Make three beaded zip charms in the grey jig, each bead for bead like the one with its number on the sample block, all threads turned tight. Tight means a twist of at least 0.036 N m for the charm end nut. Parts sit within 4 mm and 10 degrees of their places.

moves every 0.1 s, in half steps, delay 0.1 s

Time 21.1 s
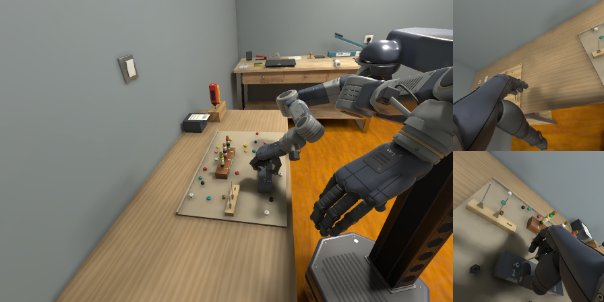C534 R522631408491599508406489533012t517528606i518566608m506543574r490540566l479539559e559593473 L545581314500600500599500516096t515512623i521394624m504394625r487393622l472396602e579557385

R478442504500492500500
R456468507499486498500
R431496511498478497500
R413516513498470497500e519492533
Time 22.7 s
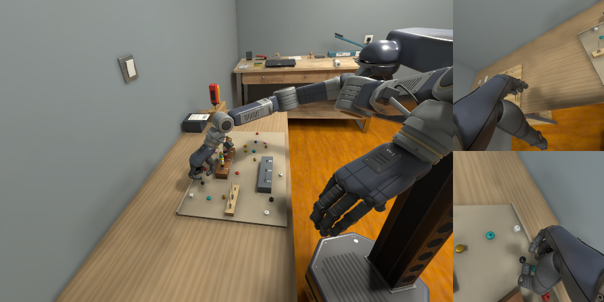C534 R462643417500600500411500455012t517528606i518566608m506543574r490540566l479539559e554587469 L545581314500600500599500516096t515512623i521394624m504394625r487393622l472396602e579557385

R496514498
hold
R503500500500500500500
hold
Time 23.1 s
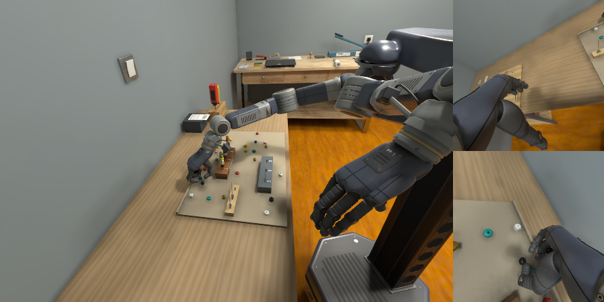C534 R460646417500600500412500453012t517528606i518566608m506543574r490540566l479539559e552587466 L545581314500600500599500516096t515512623i521394624m504394625r487393622l472396602e579557385

hold
hold
R503498498
hold
R505498496
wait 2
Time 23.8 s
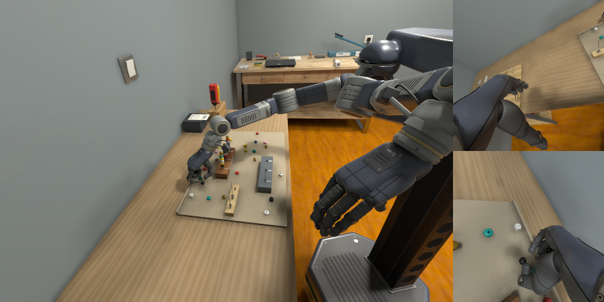C534 R461646417500600500412500453012t517528606i518566608m506543574r490540566l479539559e552587466 L545581314500600500599500516096t515512623i521394624m504394625r487393622l472396602e579557385

hold
R503512500
R503524500
R502526499
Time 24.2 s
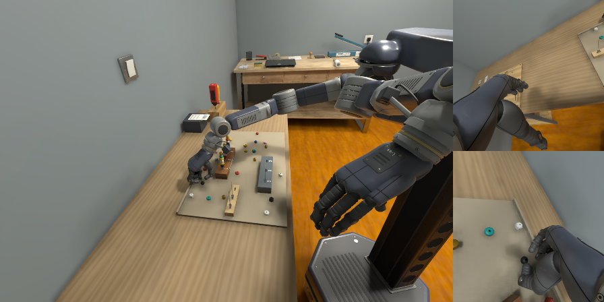C534 R461648417500600500412500453012t517528606i518566608m506543574r490540566l479539559e552588466 L545581314500600500599500516096t515512623i521394624m504394625r487393622l472396602e579557385

R502518499
R503508500
hold
Rt500504500i500496500
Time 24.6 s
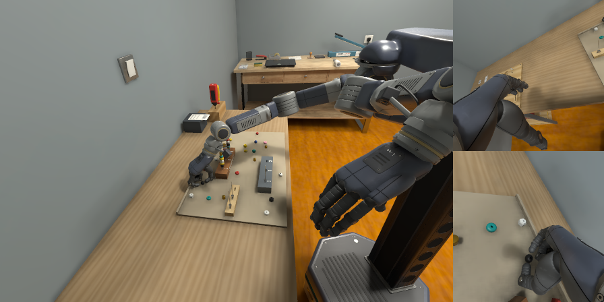C534 R461651417500600500412500453012t517528606i518566608m506543574r490540566l479539559e553590465 L545581314500600500599500516096t515512623i521394624m504394625r487393622l472396602e579557385

Ri500495500
Rt500504500i500495500
Ri501495500
Rt500502500i501495500
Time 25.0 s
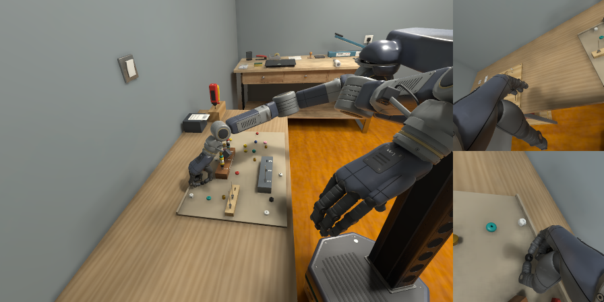C534 R461651417500600500412500453006t518532606i518562608m506543574r490540566l479539559e553590465 L545581314500600500599500516096t515512623i521394624m504394625r487393622l472396602e579557385

R503500498t500499500i500499500
Rt500499499i500499499m500500499r500500499l500500499
Rm500500497r500500498l500500498
Rt500502499i500498499r500500497
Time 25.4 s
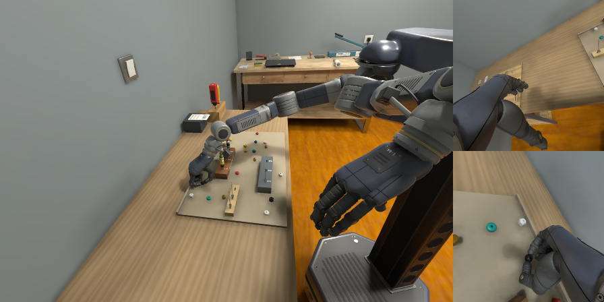C534 R461651417500600500412500453006t517531606i518560608m506543574r490540565l479539559e553590465 L545581314500600500599500516096t515512623i521394624m504394625r487393622l472396602e579557385

Ri500498500m500500497l500501498
Rr500501498l500501498
Rm500500498
hold
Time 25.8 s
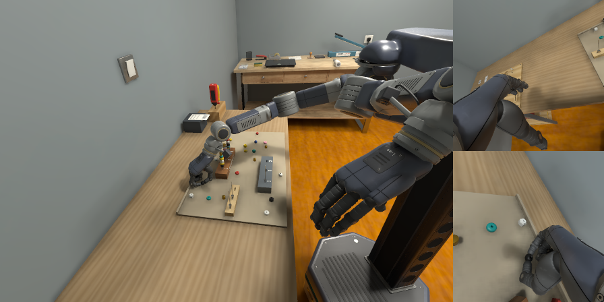C534 R461651417500600500412500453004t517532606i518560608m506543570r490541562l479540556e553590465 L545581314500600500599500516096t515512623i521394624m504394625r487393622l472396602e579557385

R504496499
R504478499
R510454497
R532432494e508472539
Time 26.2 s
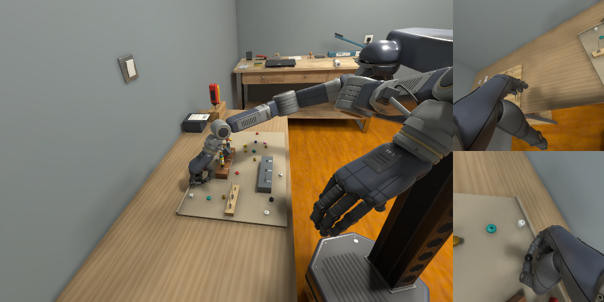C534 R461650417500600500412500453004t517532606i518560608m506543569r490541562l479540556e553589465 L545581314500600500599500516096t515512623i521394624m504394625r487393622l472396602e579557385

R559426489e518468556
R581436488
R594450486
R600462484
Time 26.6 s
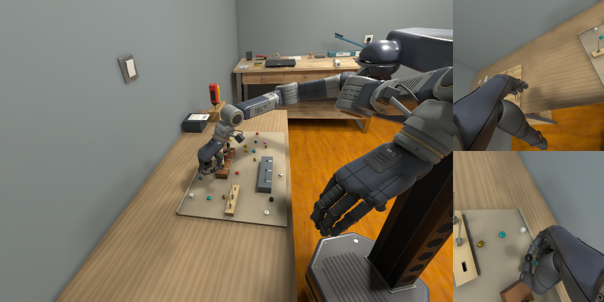C534 R472636416499600500412499453004t517532606i518560608m506543569r490541562l479540556e557584477 L545581314500600500599500516096t515512623i521394624m504394625r487393622l472396602e579557385

R603468482e535494544
R605472481e533494538
R603472482e531496532
R603472482e527496527
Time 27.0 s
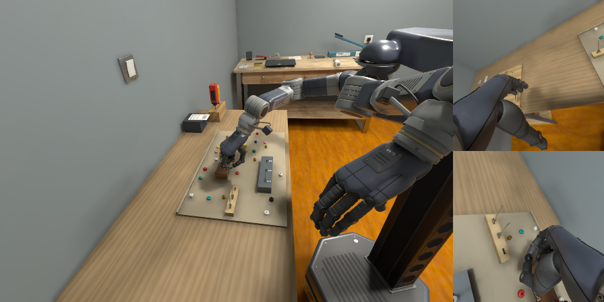C534 R497627412499600500412499453004t517532606i518560608m506543569r490541562l479540556e565583488 L545581314500600500599500516096t515512623i521394624m504394625r487393622l472396602e579557385

R601472483e524496522
R591478483e518500514
R575486485e513500511
R550502491e509504506
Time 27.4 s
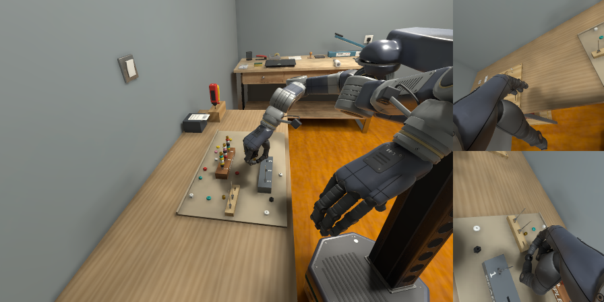C534 R518622409499600500412499453004t517532606i518560608m506543569r490541562l479540556e571583493 L545580314500600500599500516096t515512623i521394624m504394625r487393622l472396602e579557385

R526512496
R512508496
hold
hold
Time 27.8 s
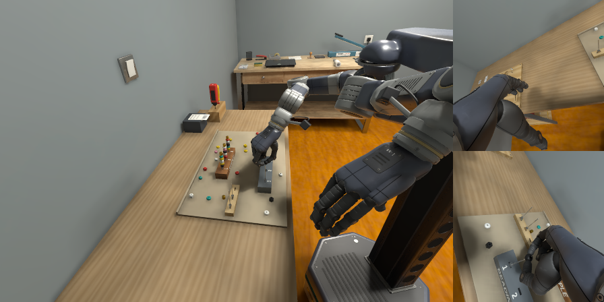C534 R523624408500600500412500453004t517532606i518560608m506543569r490541562l479540556e573584494 L545581314500600500599500516096t515512623i521394624m504394625r487393622l472396602e579557385

R500506497t501500500
R500514497
R502518499
R500520500t500501500i500497499
R502534499
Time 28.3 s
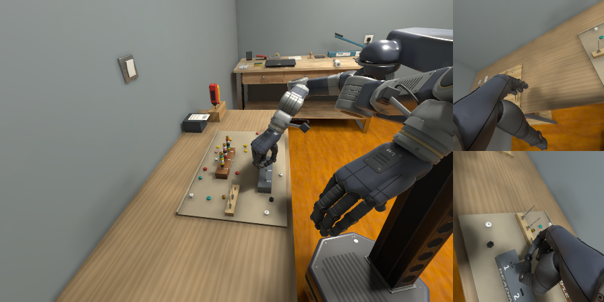C534 R523626408500600500412500453004t518532606i518560608m506543569r490541562l479540556e574586494 L545581314500600500599500516096t515512623i521394624m504394625r487393622l472396602e579557385

R503550498
R502552499e513526498
R502548499e509520496
R502536499
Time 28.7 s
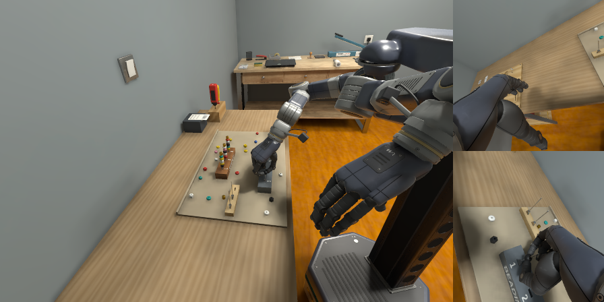C534 R522636408500600500412500453004t518532606i518559608m506543569r490541562l479540556e576591493 L545581314500600500599500516096t515512623i521394624m504394625r487393622l472396602e579557385

R502522499i500498499
R502508499i500499500
Rt500499500i500501500
Rt500497501i500502500
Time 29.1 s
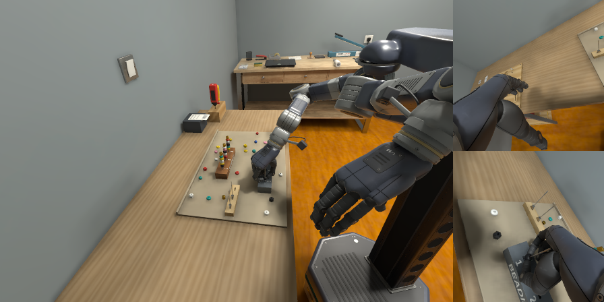C534 R522642408500600500412500453004t518533606i518559608m506543569r490541562l479540556e578594493 L545581314500600500599500516096t515512623i521394624m504394625r487393622l472396602e579557385

Rt500496501i500503500
Rt500495502i499504500
Rt499497500i499505500m500500502r500500502l500500502
Rt499499499m500500504l500499502
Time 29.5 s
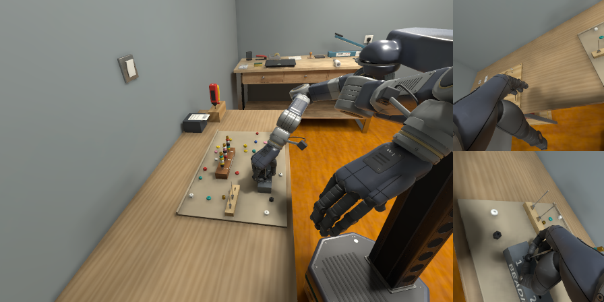C534 R522642408500600500412500453010t518528607i518563608m506543569r490541562l479540556e578594493 L545581314500600500599500516096t515512623i521394624m504394625r487393622l472396602e579557385

Rm500500504r500499503l500499503
Rm500500503r500500502
Rr500500502
Rr500500501
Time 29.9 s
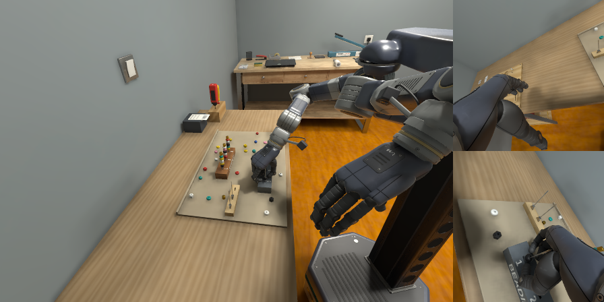C534 R522642408500600500412500453012t517527606i517566608m506543573r490541565l478539559e578594493 L545581314500600500599500516096t515512623i521394624m504394625r487393622l472396602e579557385

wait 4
R500500500
hold
hold
hold
R504478499
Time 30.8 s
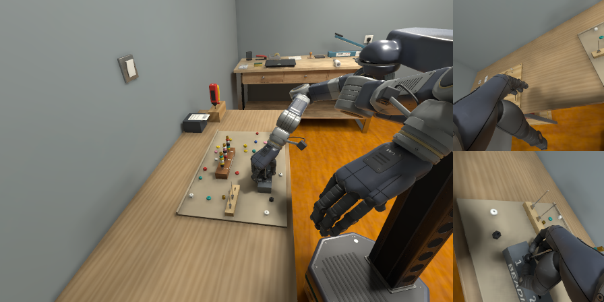C534 R522642408500600500412500453012t517527606i517566608m506543574r490541566l478539559e578594493 L545581314500600500599500516096t515512623i521394624m504394625r487393622l472396602e579557385

R504454499
R502434499
R502428499e479458505
R499440506
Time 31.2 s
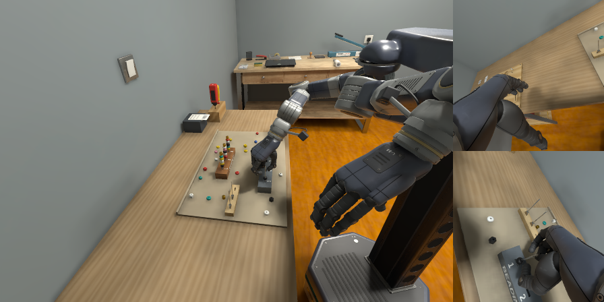C534 R522634408500600500412500453012t517527606i517566608m506543574r490541566l478539559e576590494 L545581314500600500599500516096t515512623i521394624m504394625r487393622l472396602e579557385

R499460518500498500500
R493486545500496500500
R486508572500494500500
R483522589500494500500e570500538
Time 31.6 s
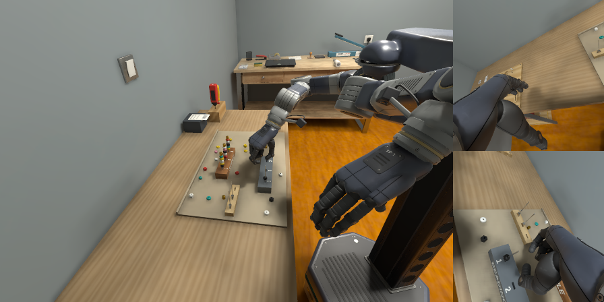C534 R521625416500600500413500451012t517527606i517566608m506543574r490541566l478539559e578584497 L545581314500600500599500516096t515512623i521394624m504394625r487393622l472396602e579557385

R484528593500494500500e568498532
R482530595500492500500e562502524
R481530593500490500500e555508517
R481528593501490502500e545508511
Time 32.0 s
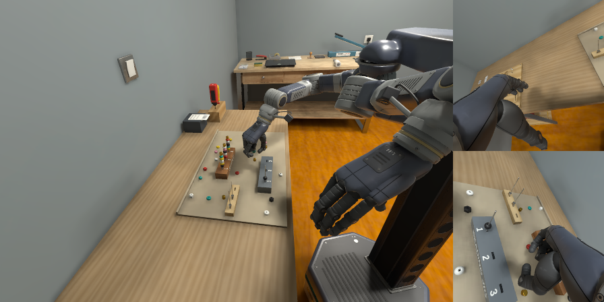C534 R517631434500600500415500447012t517527606i517566608m506543574r490541566l478539559e593585505 L545580315500600500599500516096t515512623i521394624m504394625r487393622l472396602e579557385

R482528595501490502500e537510507
R482528595500492500500e527512503
R483528592500492500500e516514498
R484528583501492502500e509516496
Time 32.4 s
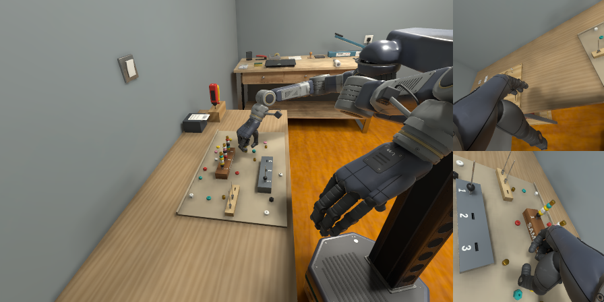C534 R512637456500600499419500441012t517527606i517566608m506543574r490541566l478539559e602587507 L545581314500600500599500516096t515512623i521394624m504394625r487393622l472396602e579557385

R488528568e504516495
R493526542
R497520520503498500500
R500510507
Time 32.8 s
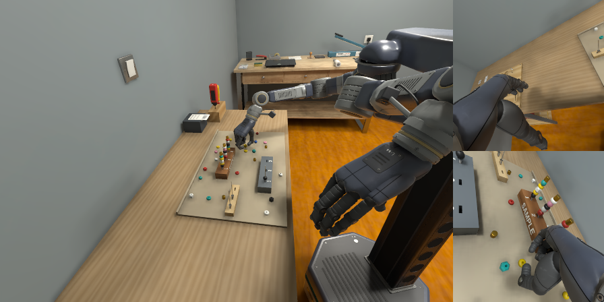C534 R509645471500600499421500438012t517527606i517566608m506543574r490541566l478539559e603590506 L545581315500600500599500516096t515512623i521394624m504394625r487393622l472396602e579557385

hold
R502498499500500500500
hold
R502500499
R500512497
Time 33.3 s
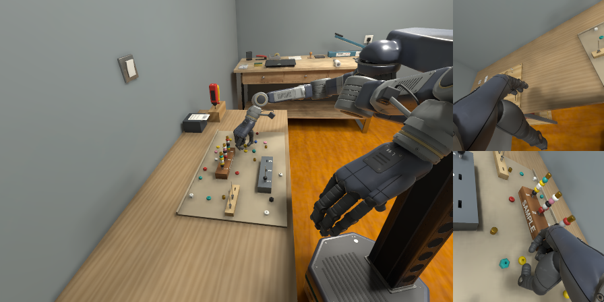C534 R508646472500600500422500438012t517527606i517566608m506543574r490541566l478539559e603591505 L545581314500600500599500516096t515512623i521394624m504394625r487393622l472396602e579557384

R500526497
R500526497
R503520498
hold
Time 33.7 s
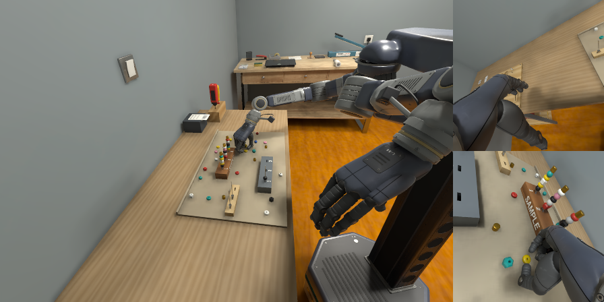C534 R508651472500600500422500438012t517527606i517566608m506543574r490541566l478539559e603594504 L545581314500600500599500516096t515512623i521394624m504394625r487393622l472396602e579557385

Ri500500499
R502500499t501504500i501495500
Rt501505500
hold
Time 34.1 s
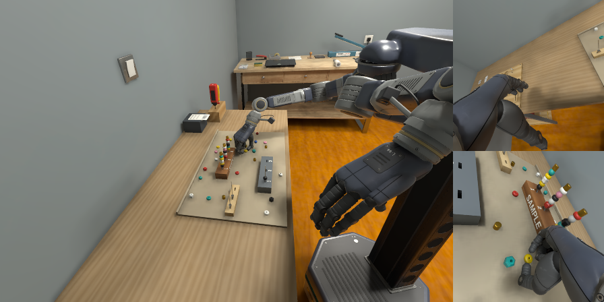C534 R508652472500600500422500438010t517529606i518564608m506543574r490541566l478539559e603594504 L545581314500600500599500516096t515512623i521394624m504394625r487393622l472396602e579557385

Ri500495500
Ri500495500
Rt500499500i500499500
Rt499499499i500499499m500500499r500500499l501500499
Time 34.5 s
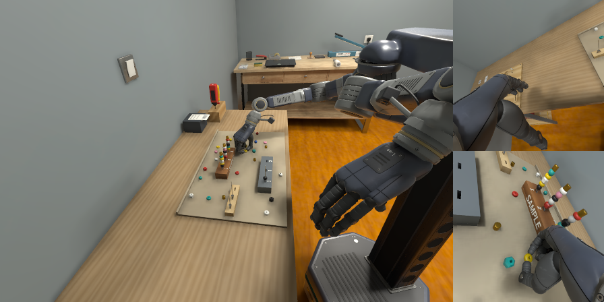C534 R508651471500600500422500438005t518532607i518560608m506543574r490541566l478539559e603594504 L545581314500600500599500516096t515512623i521394624m504394625r487393622l472396602e579557385

Rm500500498r500500497l501500498
Rt500502499i501497499m500500497
Ri500498500m500500497r499500497l500501498
hold
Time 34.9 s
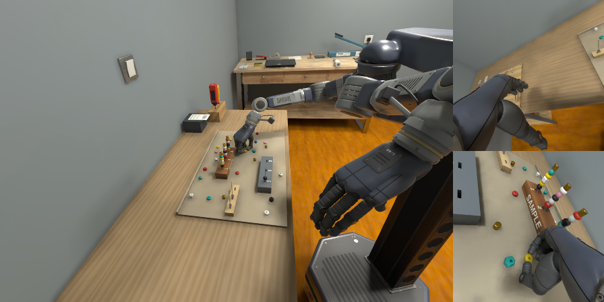C534 R508652472500600500422500438005t517531606i518560607m507543571r491541563l479539557e603594504 L545581314500600500599500516096t515512623i521394624m504394625r487393622l472396602e579557385

hold
Rm500500499l500500499
R502496499
R504480492
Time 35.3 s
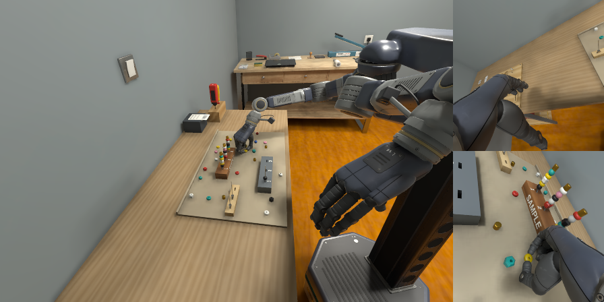C534 R508651472500600500422500438004t518532606i518560608m507543570r490541562l478540556e603594504 L545581314500600500599500516096t515512623i521394624m504394625r487393622l472396602e579557385

R506464481500498500500e499480508
R512454452500492500500e493472510
R518452420500488500500
R522454405500486500500
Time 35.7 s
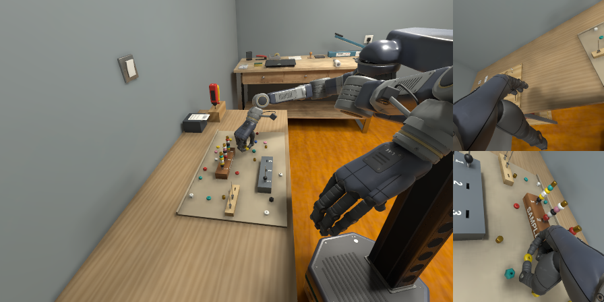C534 R509645467500600500423500436004t518532606i518560608m507543569r490540562l478540556e602591505 L545581315500600500599500516096t515512623i521394624m504394625r487393622l472396602e579557385

R524458404500486500500
R523460402500484500500e467480499
R523460402500482500500e458476496
R523460402500482500500e451478491
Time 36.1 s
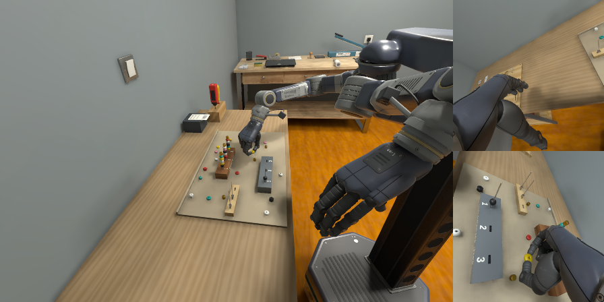C534 R515635443500600500432500426004t518532606i518560608m507543569r490540562l478540556e597587506 L545581314500600500599500516096t515512623i521394624m504394625r487393622l472396602e579557385

R523458402500482500500e449482488
R524458404500484500500e443478482
R522462405500486500500e439478477
R519468414498488501500e444484474
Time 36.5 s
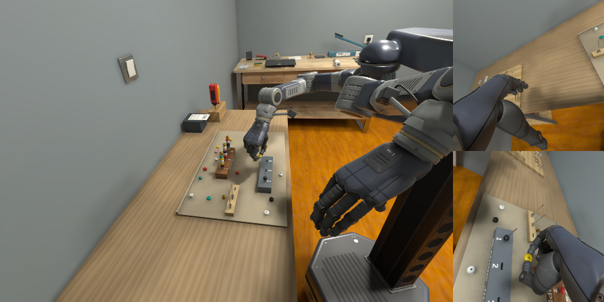C534 R520626421500600501442500418004t518532606i518560608m507543569r490540562l478540556e585581503 L545581314500600500599500516096t515512623i521394624m504394625r487393622l472396602e579557385

R518478430498492501500e454490474
R513494453500494500500e470496482
R507508475
Ri501497499
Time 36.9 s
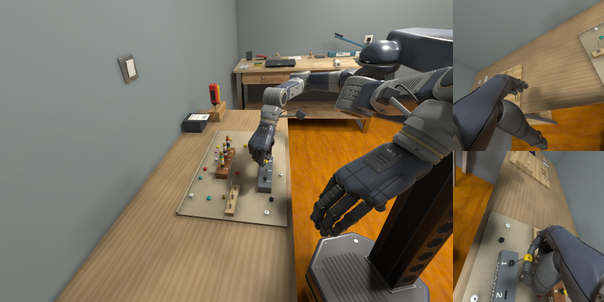C534 R523623408500600501448500415004t518532606i518560608m507543569r490540562l478540556e575579498 L545581314500600500599500516096t515512623i521394624m504394625r487393622l472396602e579557385

R503504498
hold
hold
R499504498
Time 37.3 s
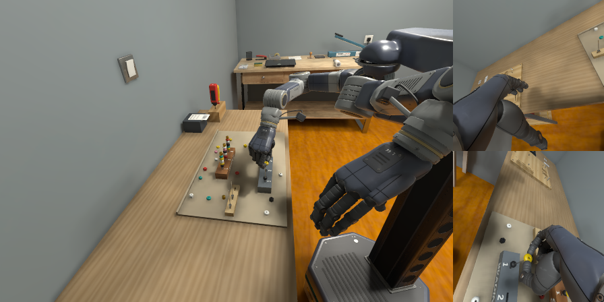C534 R523624408500600500447500415004t518532606i519560608m507543569r490540562l478540556e575579497 L545581315500600500599500516096t515512623i521394624m504394625r487393622l472396602e579557385

R496512501
R498520501
R502530499
R502542499
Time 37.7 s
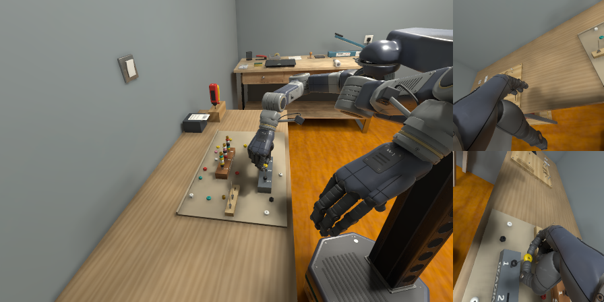C534 R522628408500600500448500415004t518532606i519560608m507543569r490540562l478540556e575581497 L545581314500600500599500516096t515512623i521394624m504394625r487393622l472396602e579557385

R503550498
R502540499
R502526499i500498499e503510498
R504512499i500499500e502504499
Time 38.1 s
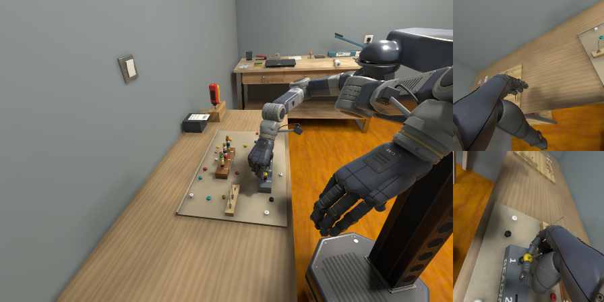C534 R522637408500600500448500415004t518532606i519560608m507543569r490540562l478540556e577587496 L545581314500600500599500516096t515512623i521394624m504394625r487393622l472396602e579557385

Rt500499500i500501500
Rt500497500i500502500
Rt500496502i500503500
Rt500496500i500504500
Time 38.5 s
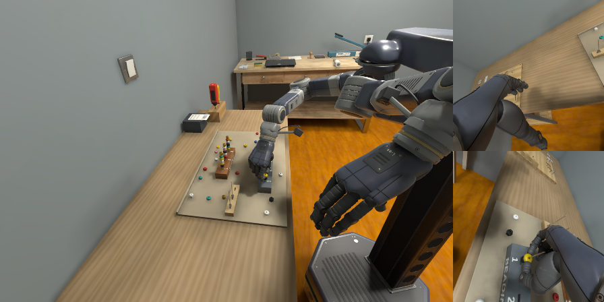C534 R522638408500600500448500415007t518530606i518561608m507543569r490540562l478540556e577587496 L545581314500600500599500516096t515512623i521394624m504394625r487393622l472396602e579557385

Rt500498500i500504500m500500502r500500501l500500501
Ri499503499m500500503r500500502l500500502
Rm500500504l501499503
Rr500500502
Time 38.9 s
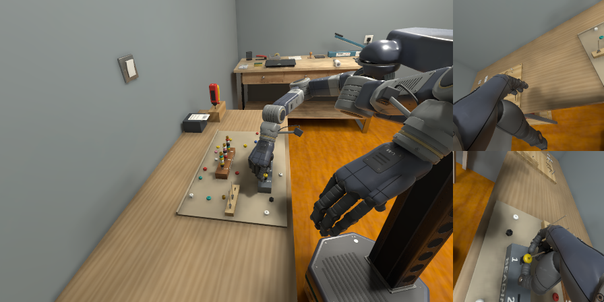C534 R522638408500600500448500415012t518528606i518565608m507543571r490540563l478540557e577587496 L545581314500600500599500516096t515512623i521394624m504394625r487393622l472396602e579557385

Rr500500502
Rl500500501
Rm500500501r500500501
R502494499
R502476499
R502456499
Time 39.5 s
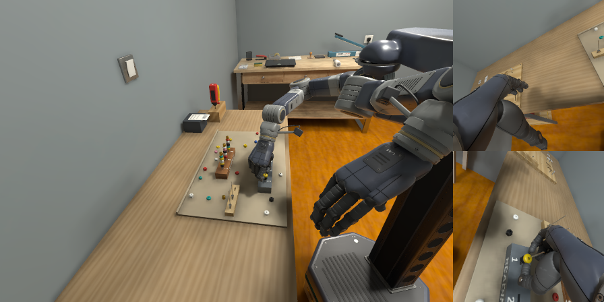C534 R522638408500600500448500415012t518528606i517566607m507543574r490540566l478539559e577587496 L545581314500600500599500516096t515512623i521394624m504394625r487393622l472396602e579557385

R500440497e488468504
R495434496501498502500e482458503
R474450494504496505500
R447474492504492509500
